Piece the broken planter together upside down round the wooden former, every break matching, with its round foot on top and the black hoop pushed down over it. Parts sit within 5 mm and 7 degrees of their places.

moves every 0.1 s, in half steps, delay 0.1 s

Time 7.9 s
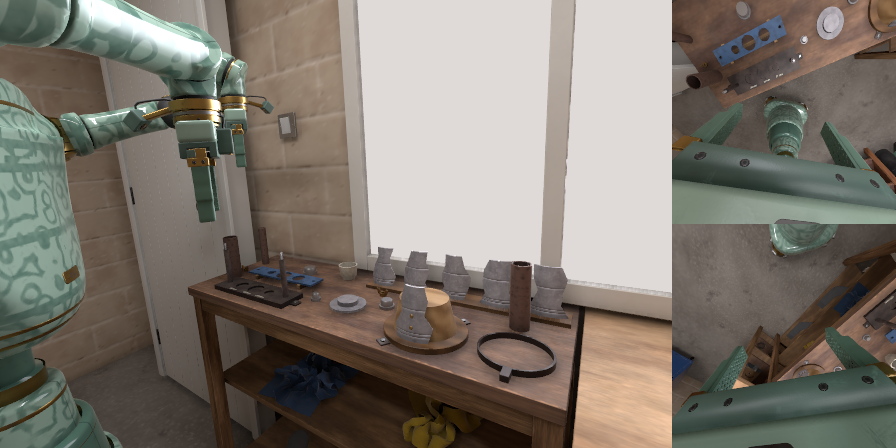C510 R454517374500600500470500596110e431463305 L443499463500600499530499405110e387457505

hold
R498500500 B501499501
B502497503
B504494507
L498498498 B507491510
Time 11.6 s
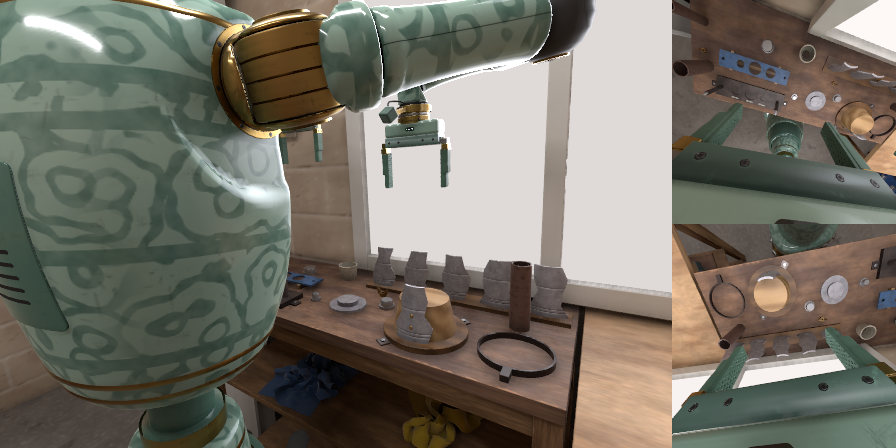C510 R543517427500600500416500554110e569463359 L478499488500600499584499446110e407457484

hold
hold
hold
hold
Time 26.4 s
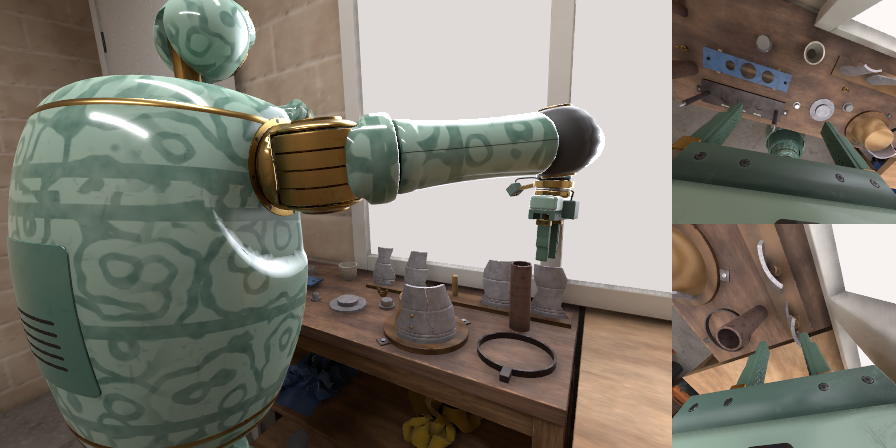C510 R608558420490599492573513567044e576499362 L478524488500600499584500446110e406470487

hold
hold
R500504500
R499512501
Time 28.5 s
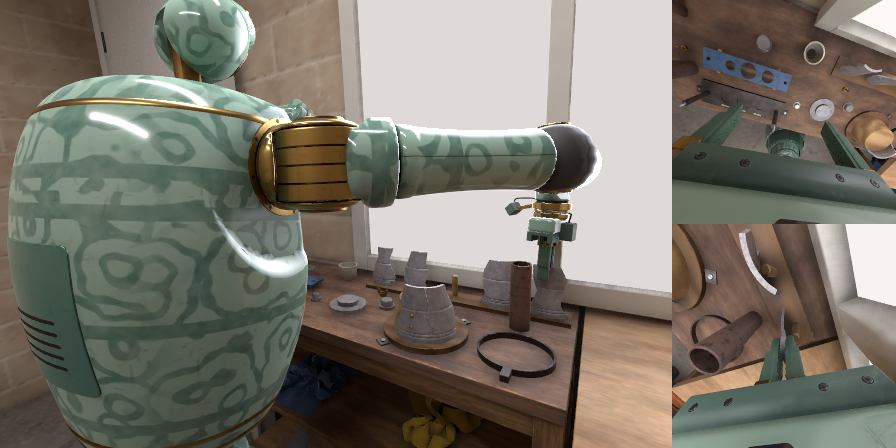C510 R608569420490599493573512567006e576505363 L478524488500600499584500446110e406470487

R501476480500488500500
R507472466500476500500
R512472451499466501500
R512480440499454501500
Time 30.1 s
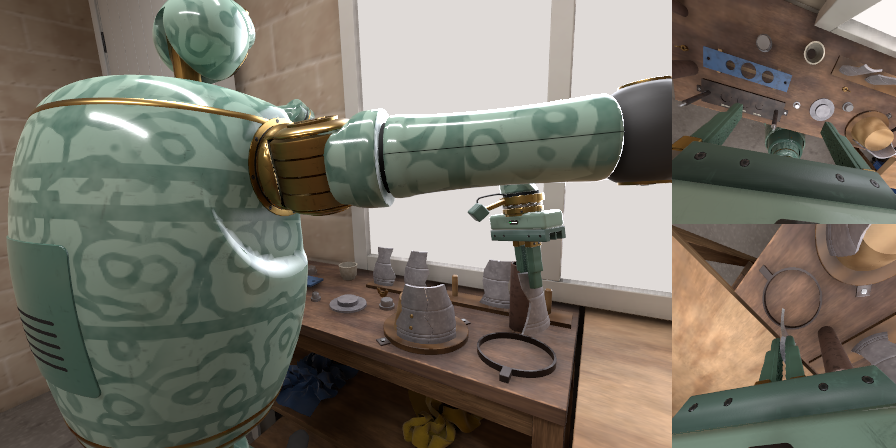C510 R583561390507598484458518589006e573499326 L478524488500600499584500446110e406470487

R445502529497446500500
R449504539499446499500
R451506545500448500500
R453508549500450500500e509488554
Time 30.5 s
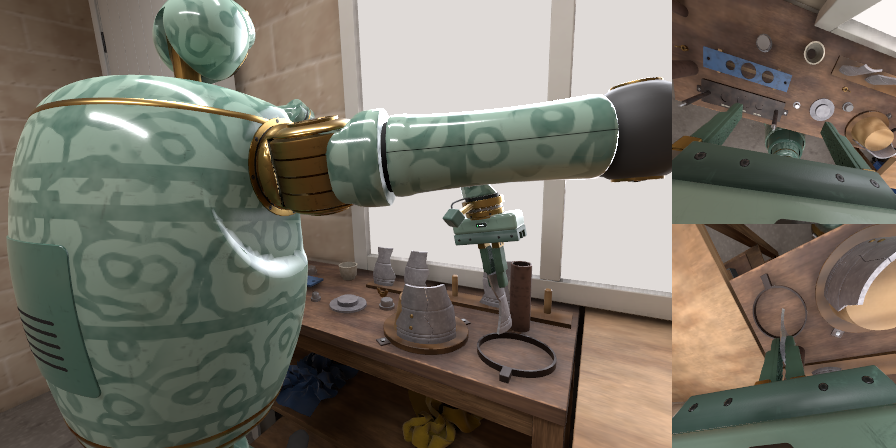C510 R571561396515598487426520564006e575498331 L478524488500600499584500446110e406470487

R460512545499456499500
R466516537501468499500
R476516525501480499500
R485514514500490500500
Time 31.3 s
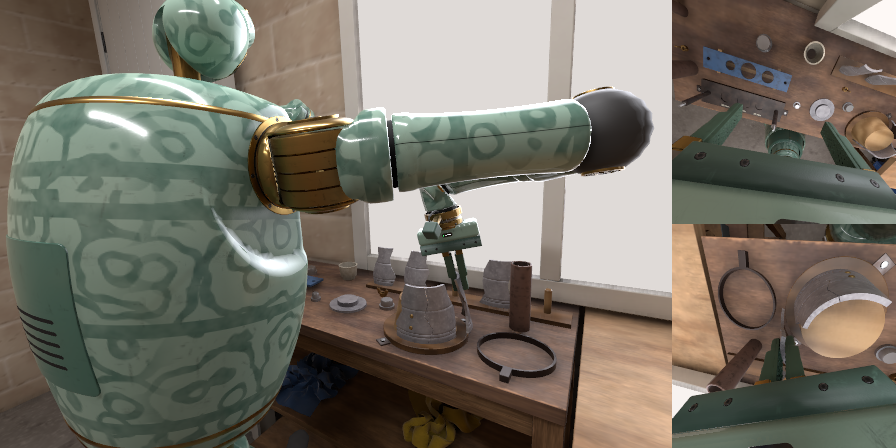C510 R560567407520598493408521532006e577497345 L478524488500600499584500446110e406470487

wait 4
R497500500500498500500
R494502503
R490504504500496503500
R486506505498494504500
R484506504499494501500
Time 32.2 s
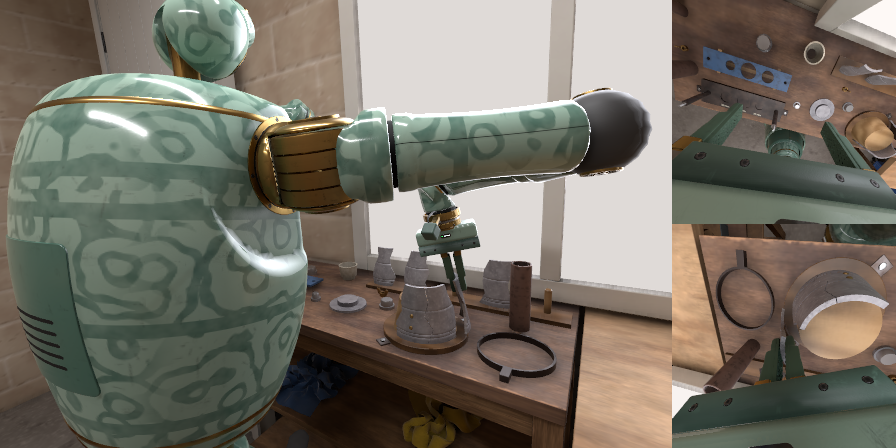C510 R559567408519598493407520530006e577498346 L478524488500600499584500446110e406470487

R483504502499496501500
R484502501
R487500501
R493500501
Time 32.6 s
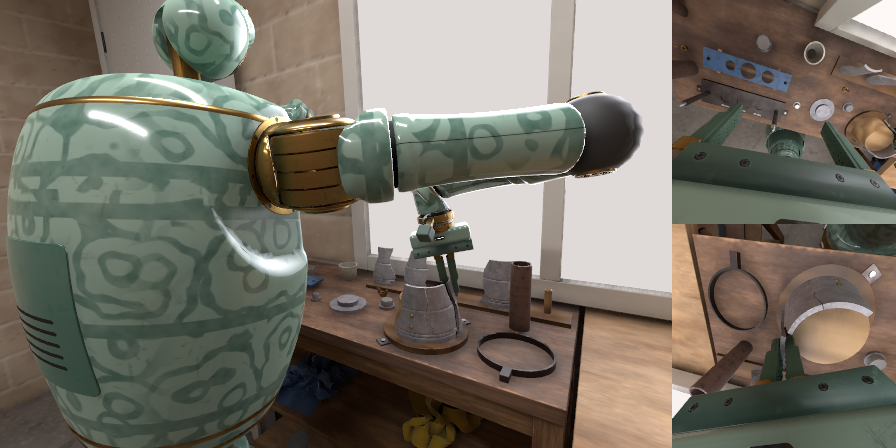C510 R556569409518598493406520527006e577498349 L478524488500600499584500446110e406470487

R494502500
hold
hold
hold
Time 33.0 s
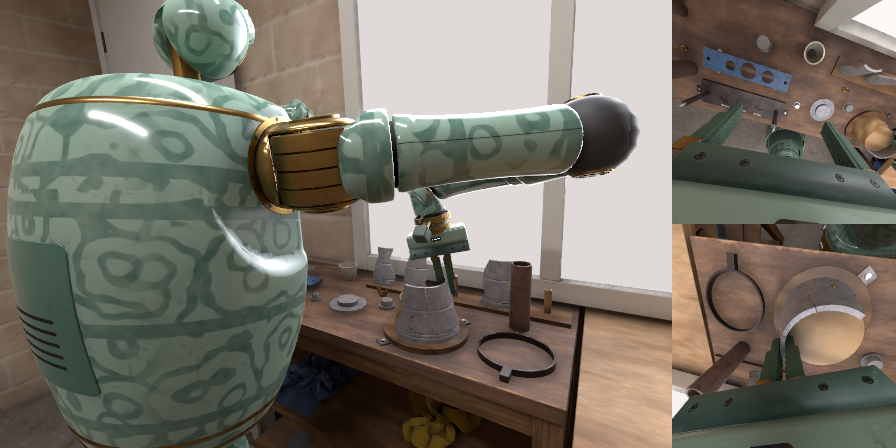C510 R555569409518598492406520527006e577498349 L478524488500600499584500446110e406470487

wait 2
R500500500501500501526
hold
R499500499500500500500
hold
R497492500
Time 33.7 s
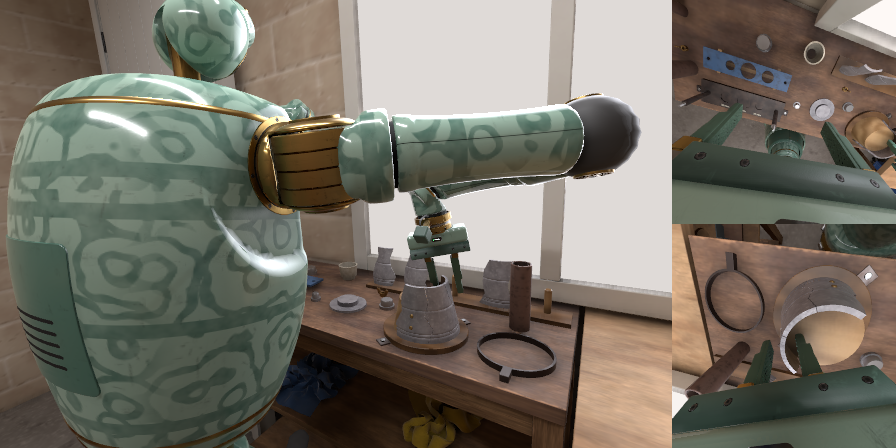C510 R555569409518598493406519527032e577499349 L478524488500600499584500446110e406470487

R497482500
R494468503
R490454504
R488452508500504500500
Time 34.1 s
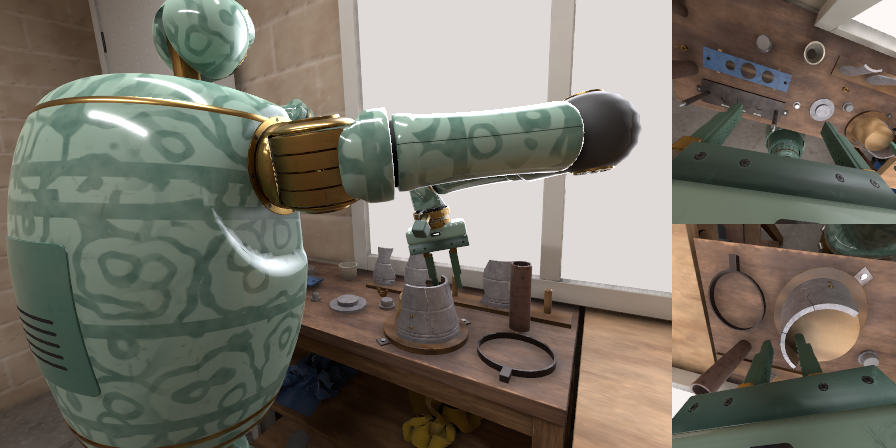C510 R554566409518598493406519527032e577497349 L478524488500600499584500446110e406470487

R489462515500512500500
R489476529500522500500
R486486543500534500500
R484492556499544499500
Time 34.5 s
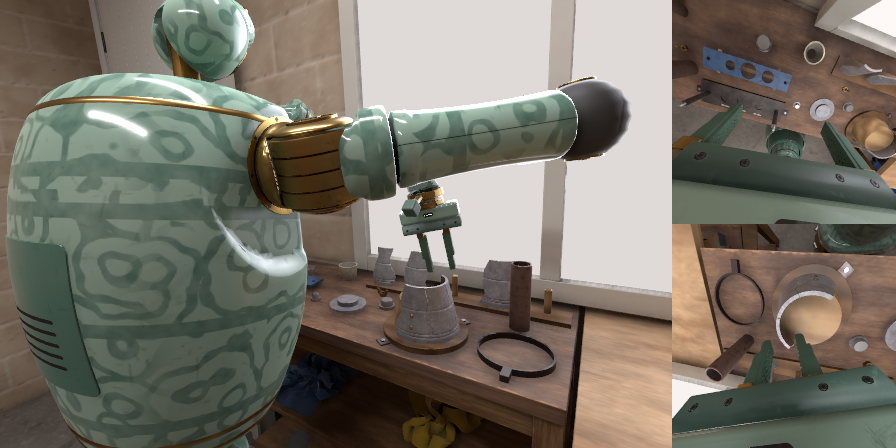C510 R552557413517598491408519535032e576493354 L478524488500600499584500446110e406470487

R482496560499548499500
R482498563501550499500
R483498562501550499500
R482496560500548500500
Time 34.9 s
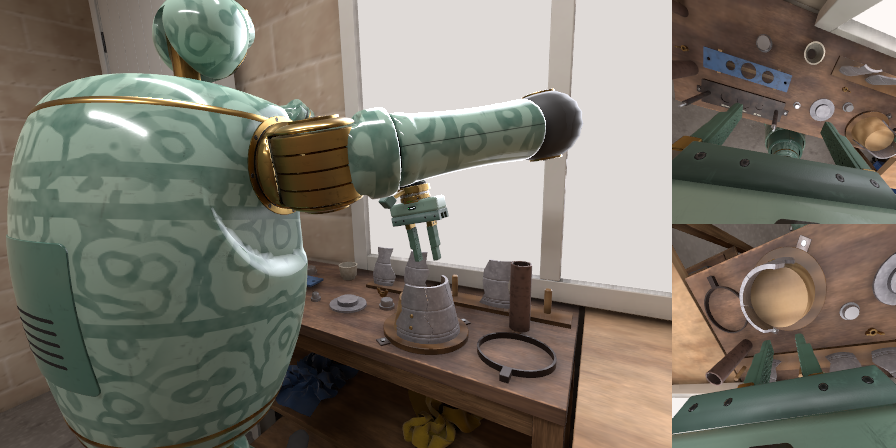C510 R548556426514598485427521565032e574494370 L478524488500600499584500446110e406470487

R482496563500548500500
R482498563501550499500
R481498561501550499500
R482498563501548499500
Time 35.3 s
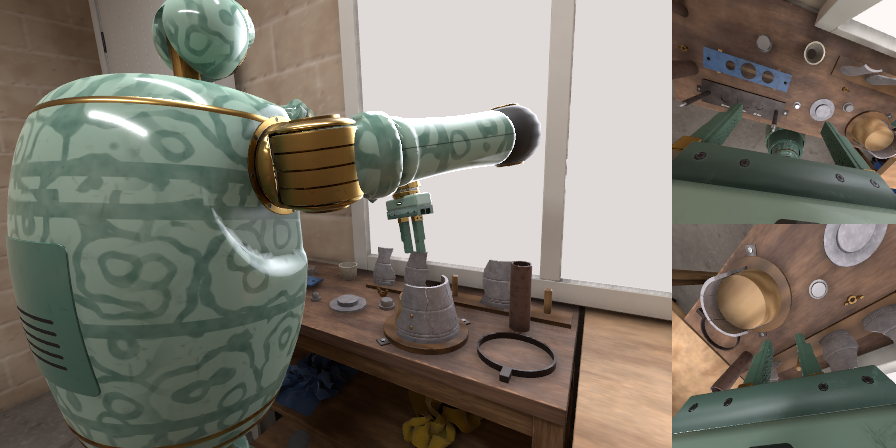C510 R544556438509598481453521585032e569496384 L478524488500600499584500446110e406470487

R482498563501548499500
R482498563501550499500
R482500566500550500500
R482500566500548500500
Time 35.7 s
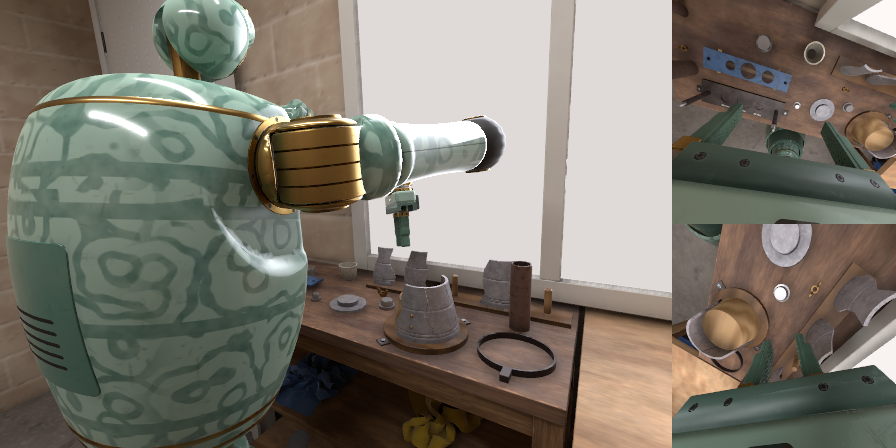C510 R540555452502598479488521597032e561498396 L478524488500600499584500446110e406470487

R483500564500548497500
R483500564500548497500
R483500564501548499500
R486504559501544499500
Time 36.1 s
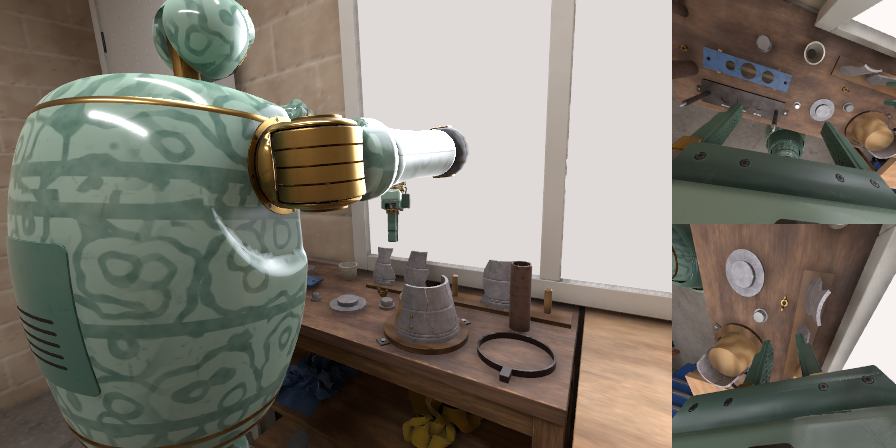C510 R535555469493597479530523593032e550500408 L478524488500600499584500446110e406470487

R489508551501538499500
R492512535501526499500
R496514520501514499500
R500512508501506499500
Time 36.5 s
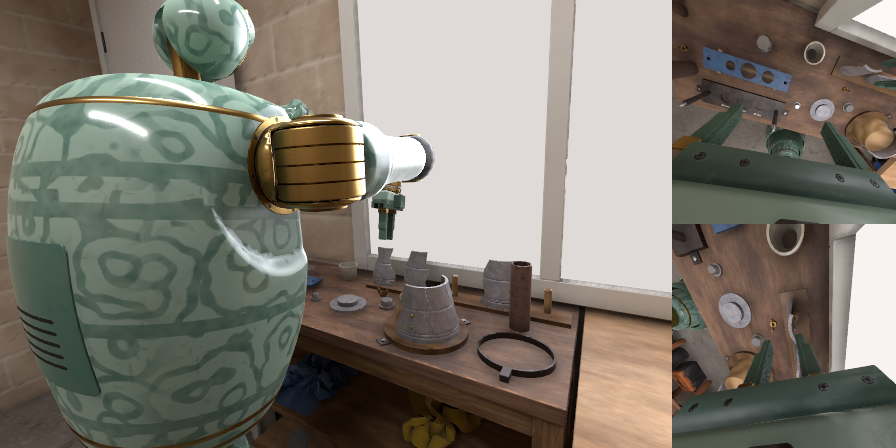C510 R532556479488597481554523581032e538502417 L478524488500600499584500446110e406470487

hold
R500500500
hold
R500498500500500500500
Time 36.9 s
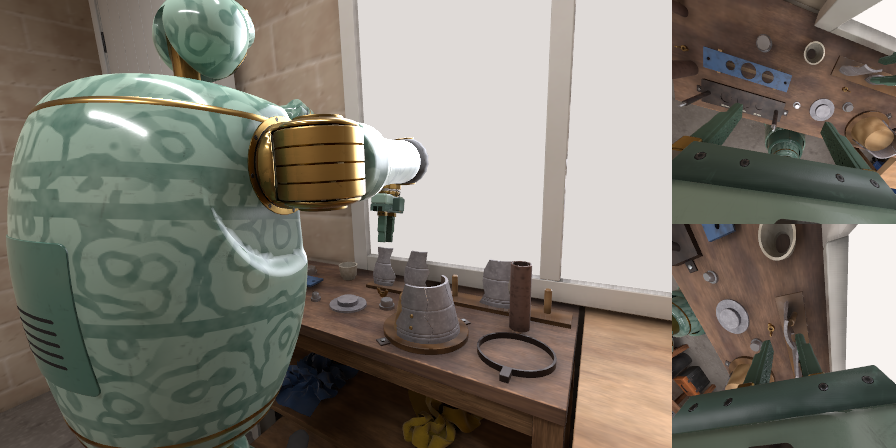C510 R532559481487598482557522579032e537503418 L478524488500600499584500446110e406470487

hold
hold
hold
R499504499
R497512497
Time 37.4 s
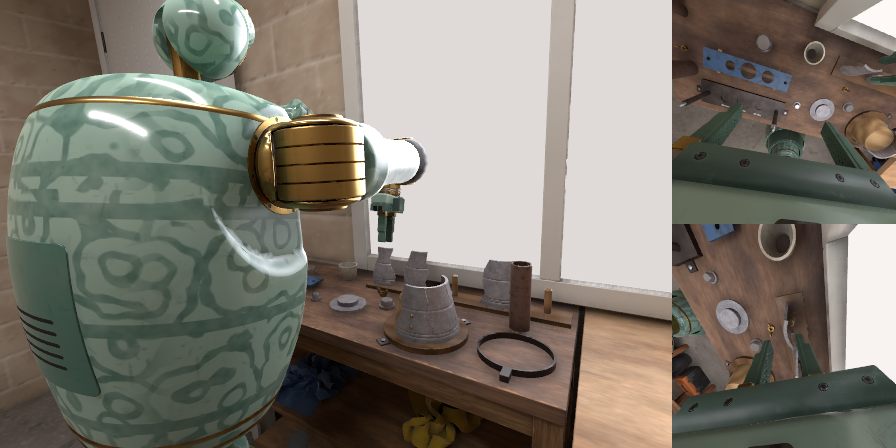C510 R532559481487598482557522579032e536503418 L478524488500600499584500446110e406470487

R497522497
R497532494
R496536496
R496532496e506526495
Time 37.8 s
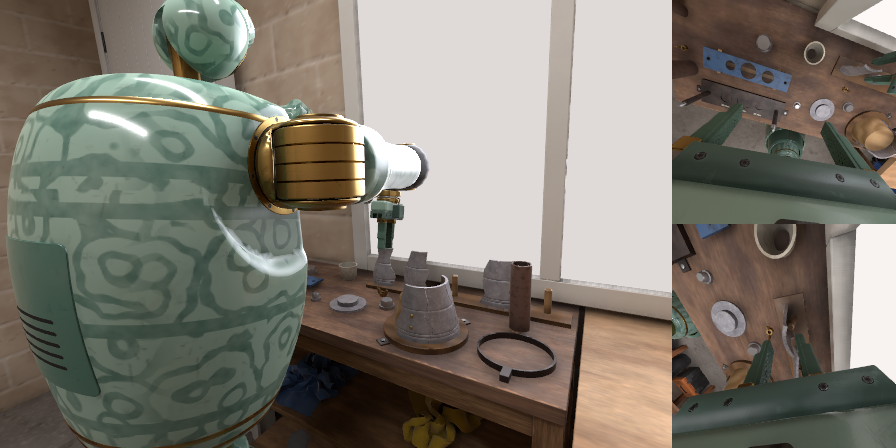C510 R532564480487598482557522579032e537506418 L478524488500600499584500446110e406470487

R496524496
R500514497
R500506497
hold
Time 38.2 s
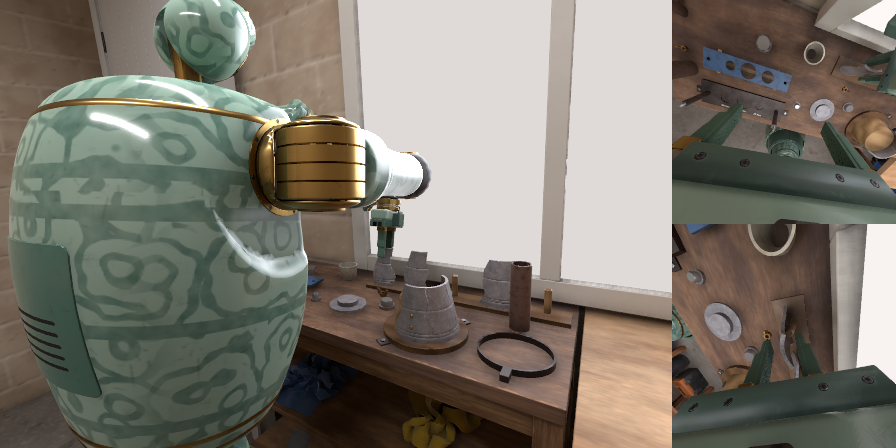C510 R531569480487598482557522579032e538510417 L478524488500600499584500446110e406470487

hold
R500498500
hold
R499498499501500499468
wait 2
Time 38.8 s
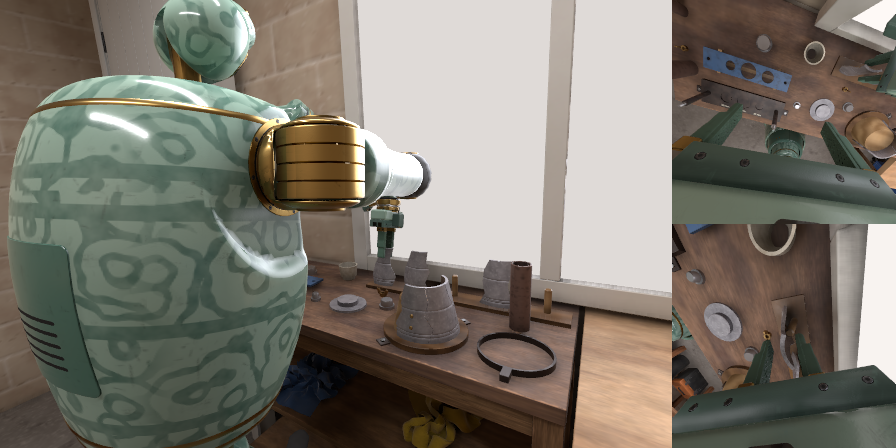C510 R531569480488598483558521579021e538510417 L478524488500600499584500446110e406470487

hold
hold
hold
R499498499
R496490496499502501500
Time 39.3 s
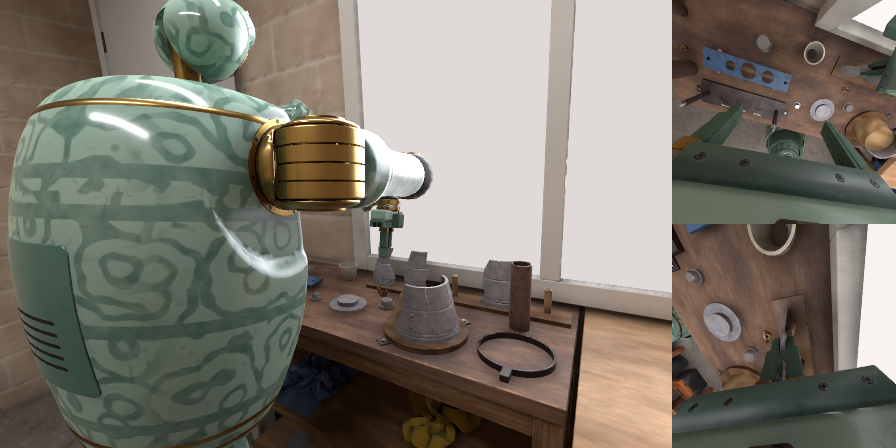C510 R531569480488598483558521579006e538510416 L478524488500600499584500446110e406470487

R496480490499506501500
R492474480500518500500
R490472471500530500500
R490476463500542500500
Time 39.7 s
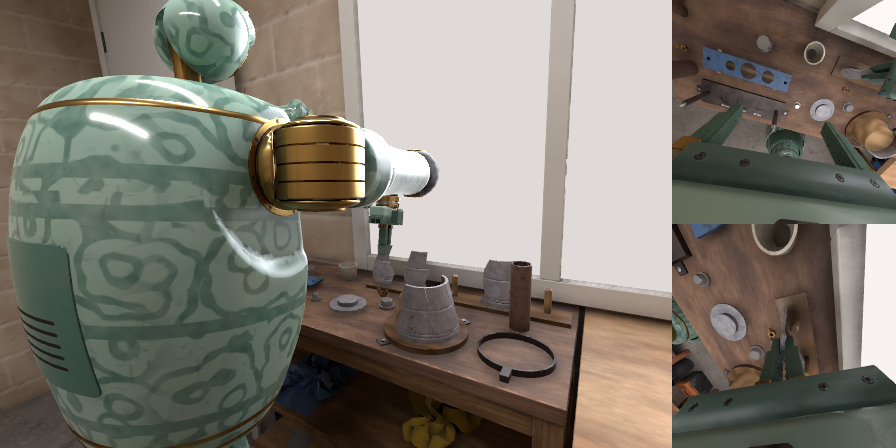C510 R530566478486598483563522575006e543509414 L478524488500600499584499446110e406470487

R493482457500552500500
R496488457500558500500
R499490457500560500500
R503494459499560501500e536536448
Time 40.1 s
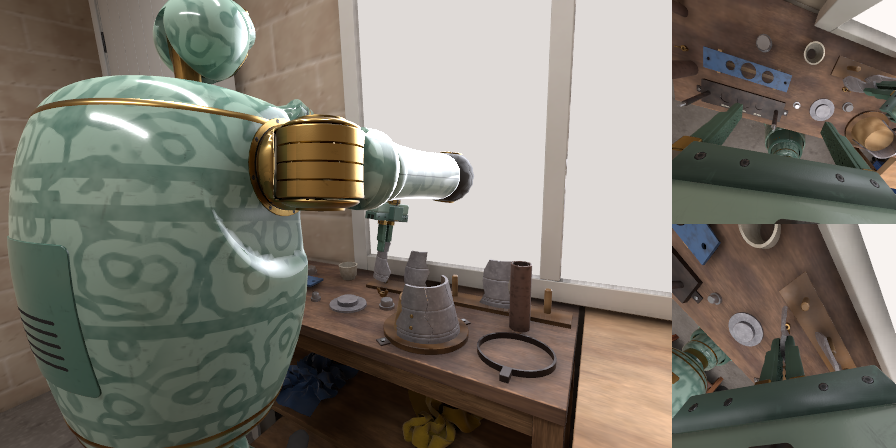C510 R529562469482598490586521547006e555512403 L478524488500600499584499446110e406470487

R507496461499560501500
R510496464500560500500
R513494464500560500500
R516496464500560500500
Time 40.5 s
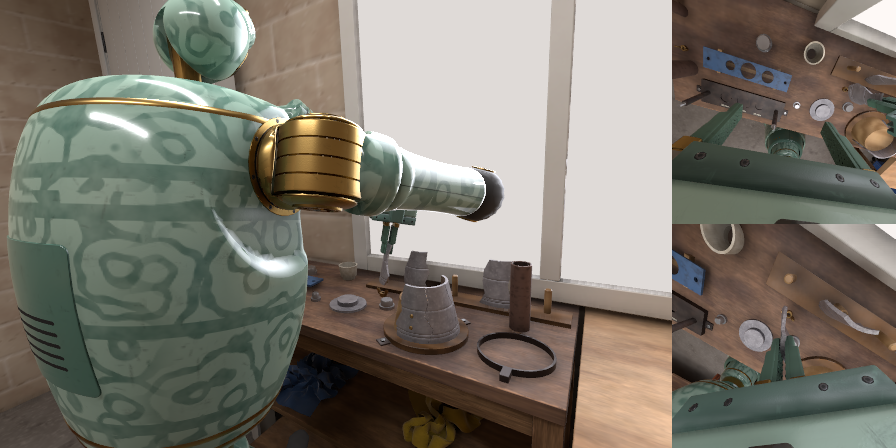C510 R530561461479598500598521504006e562519391 L478524488500600499584499446110e406470487

R517498465499558499500
R520498468499558499500
R520496468499560501500
R520498468499560501500
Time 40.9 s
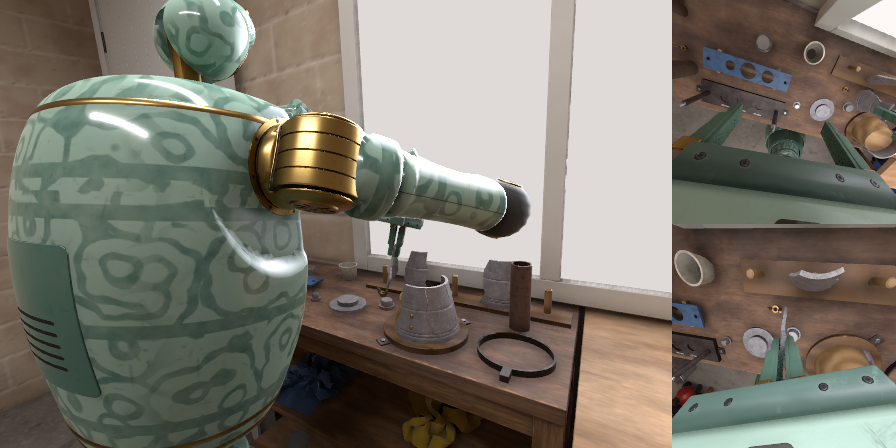C510 R534561453481598509590521461006e567524380 L478524488500600499584499446110e406470487

R523500468500560500500e506524459
R522500471500560500500
R522500471499560499500
R522500471499560499500e511496465
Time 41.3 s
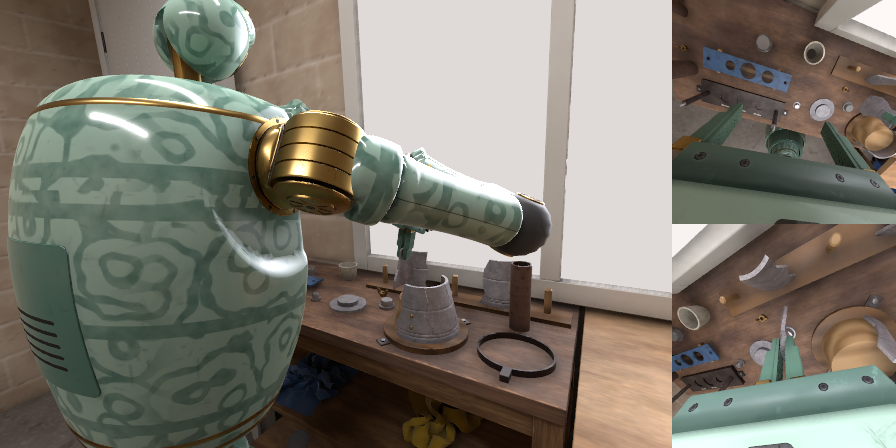C510 R539561447486598517563522425006e569529371 L478524488500600499584499446110e406470487

R523500468500560500500e514488462
R524500470500558500500e511488465
R522500471500558500500e510488469
R522500471500560500500e508486471
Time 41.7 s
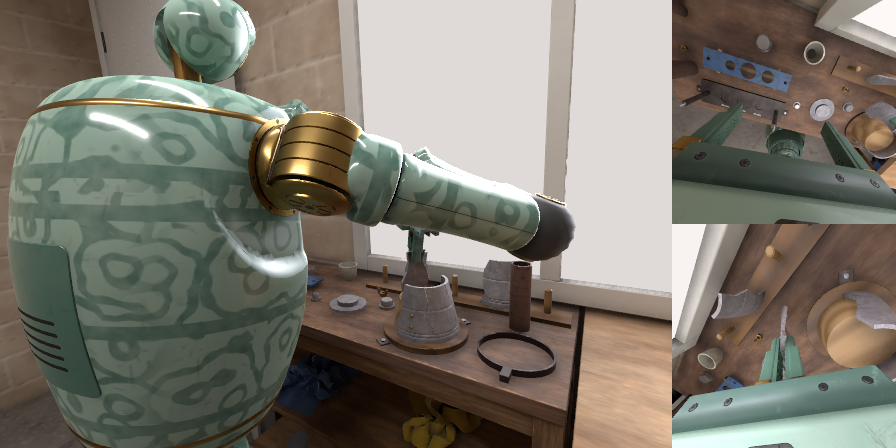C510 R544561440495598521523521405006e571528363 L478524488500600499584500446110e406470487

R524502470499560499500e508484473
R524502470499560501500e507486475
R524504470500560500500e505492476
R522506471500556500500e505490476
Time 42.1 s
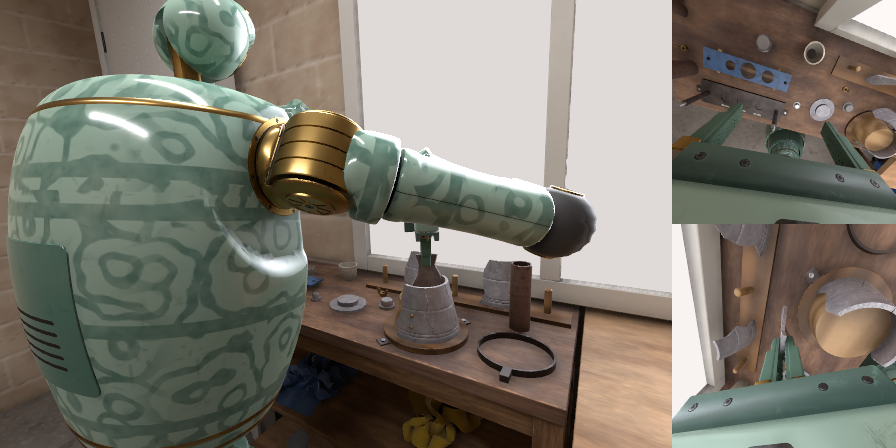C510 R550562434505598520479521405006e573525356 L478524488500600499584499446110e406470487

R518508472500548500500e505490479
R514510476500538500500e502496485
R506514480500526500500e501498486
R502512487500514500500e502494490
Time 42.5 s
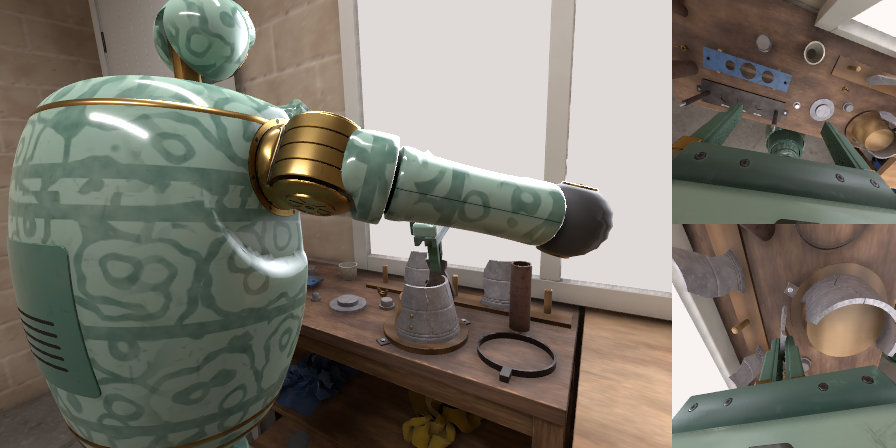C510 R554564428512598517445521419006e574523352 L478524488500600499584500446110e406470487

R499510493500506500500e502494496
hold
hold
R499498499
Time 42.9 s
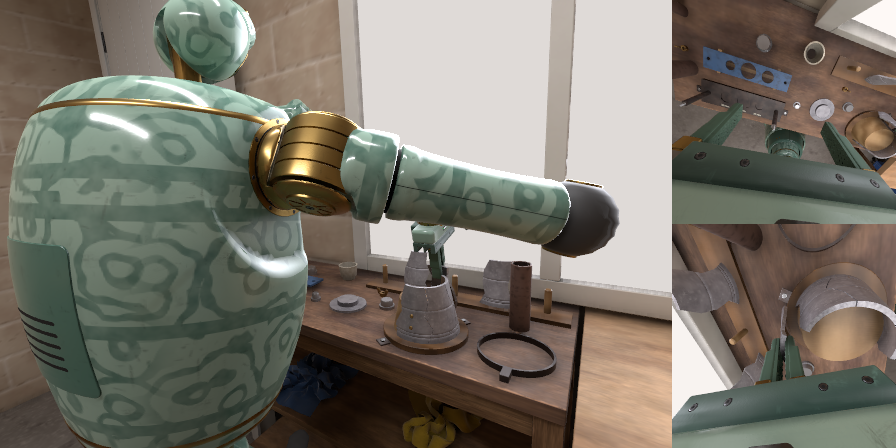C510 R554566427513598516440521423006e574522350 L478524488500600499584500446110e406470487

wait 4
R497500497
R494502497500498500500
R490506495500496500500
R486508494500496500500
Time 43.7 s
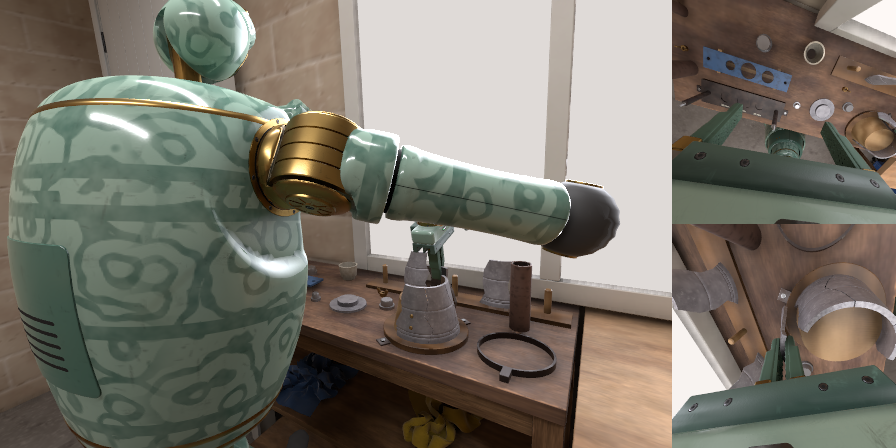C510 R554567426513598516440521423006e574523350 L478524488500600499584500446110e406470487

R485506489500496500500
R486504488
R489502488
R492500491
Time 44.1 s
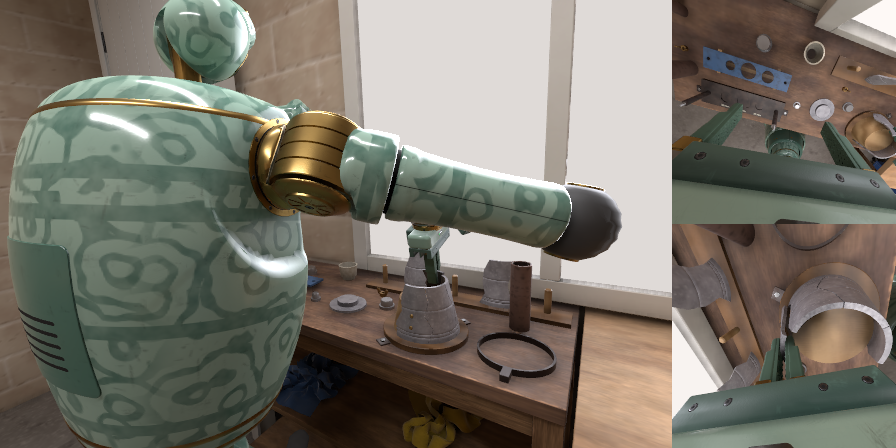C510 R551568424512598517442521421006e574523349 L478524488500600499584500446110e406470487

R495500494
R496502496
R497500497
hold
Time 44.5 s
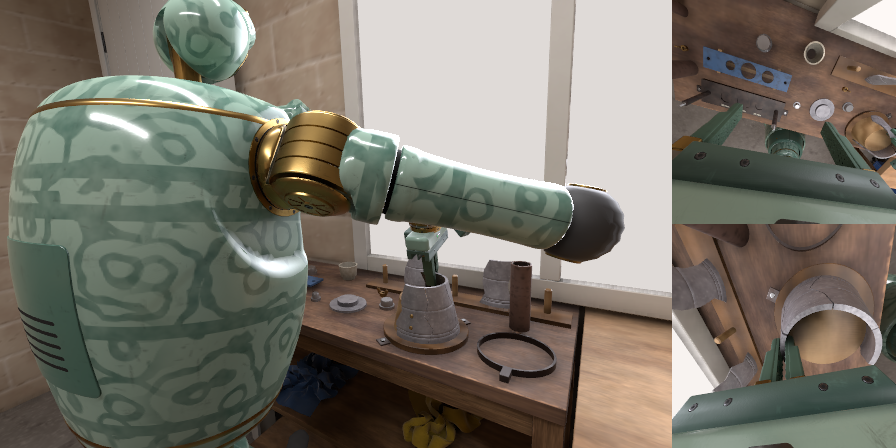C510 R550569423512598517442521421006e574523348 L478524488500600499584500446110e406470487

R499500499
hold
hold
R499500499500500500526
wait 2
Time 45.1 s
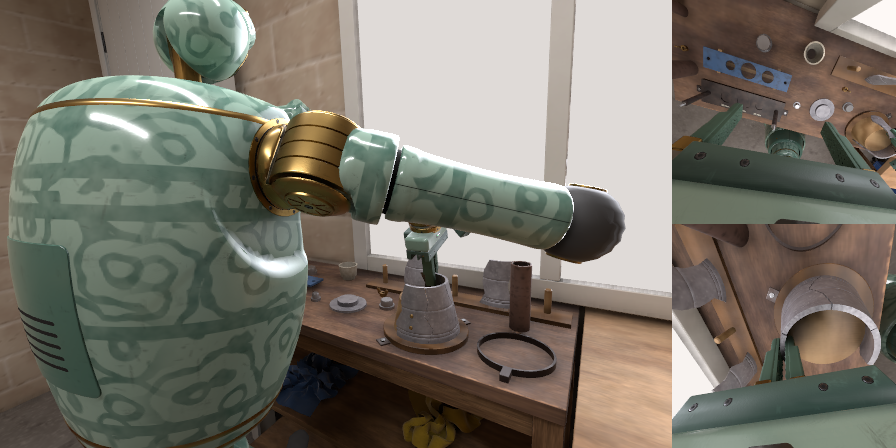C510 R549569423512598517442521421013e574523348 L478524488500600499584500446110e406470487

hold
R499492499
R497482497
R497468494
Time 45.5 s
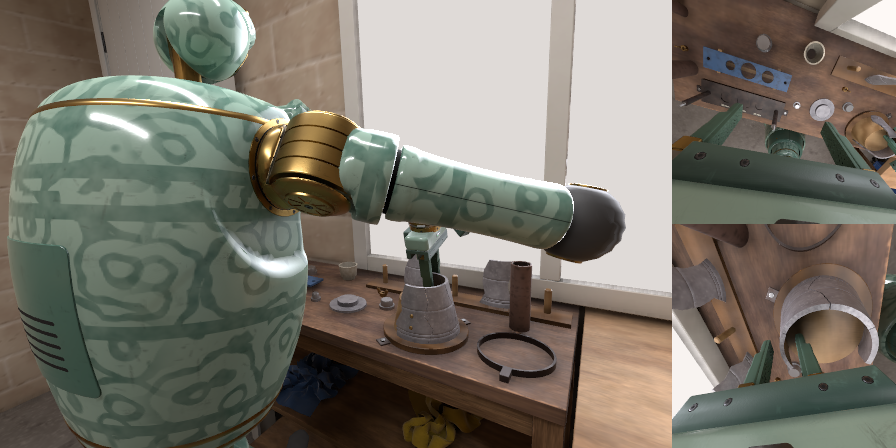C510 R549568423512598517442521421032e574523348 L478524488500600499584500446110e406470487

R495454491
R496454493500496500500
R502466496500486500500
R508478500500472500500
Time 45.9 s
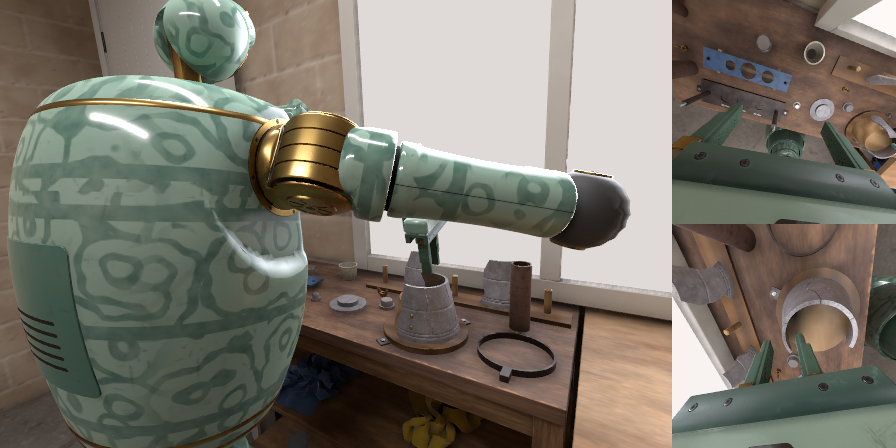C510 R549560421512598517443521420032e575519348 L478524488500600499584500446110e406470487

R515486505500460500500
R522492507499450501500
R524494508499444501500
R527496508500442500500
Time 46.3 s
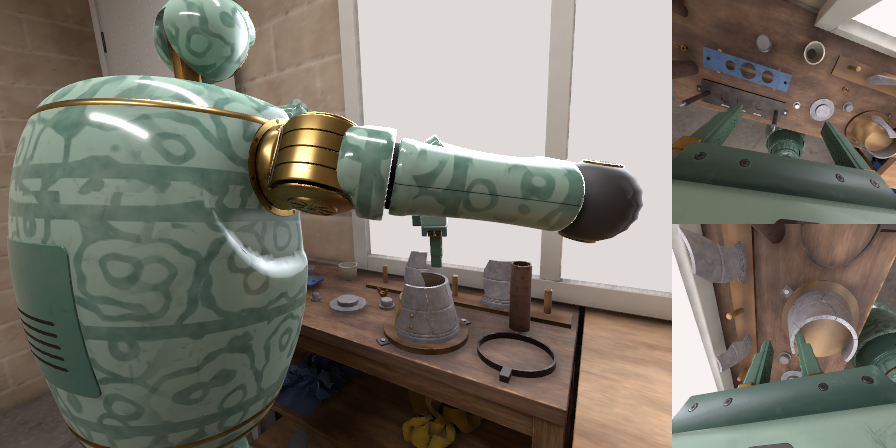C510 R553557422505598520474520406032e575516345 L478524488500600499584500446110e406470487

R527498508501440499500
R527498508501442499500
R527498508500442500500
R527498508500440500500
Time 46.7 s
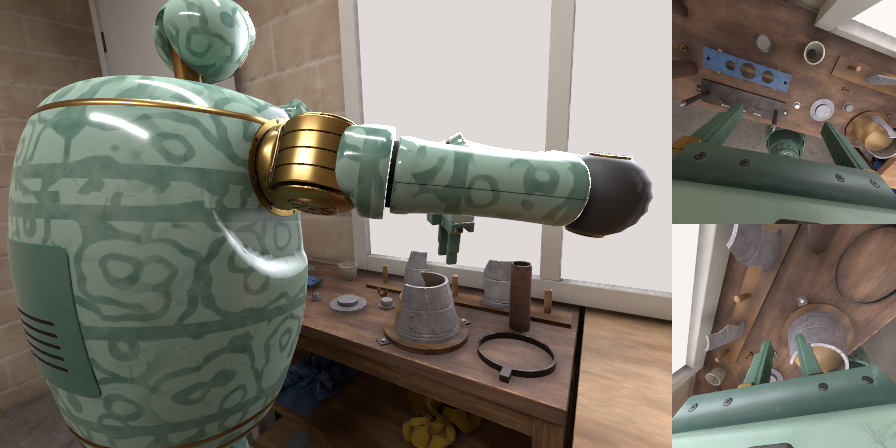C510 R559556424496598521517521404032e575514342 L478524488500600499584500446110e406470487

R527496508500440500500
R528496507500442500500
R529496508500442500500
R528498510500440500500
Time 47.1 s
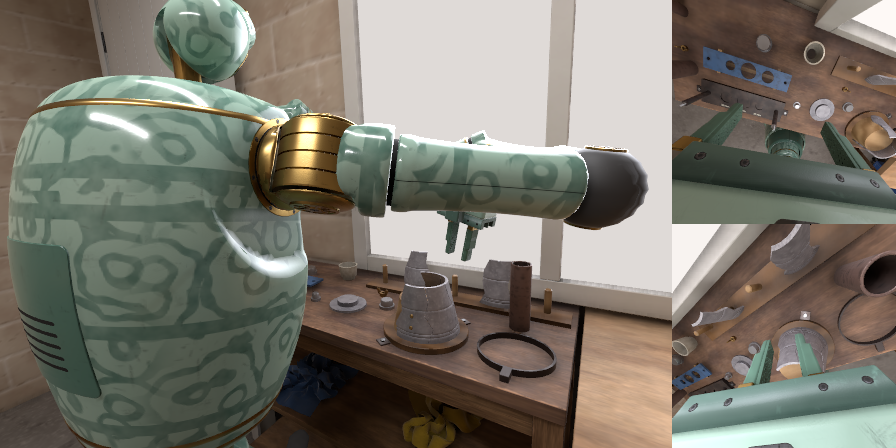C510 R565556426487598517557521421032e576513344 L478524488500600499584500446110e406470487

R528498510500440500500
R528498510500440500500
R528498507500442500500
R529498508501440499500
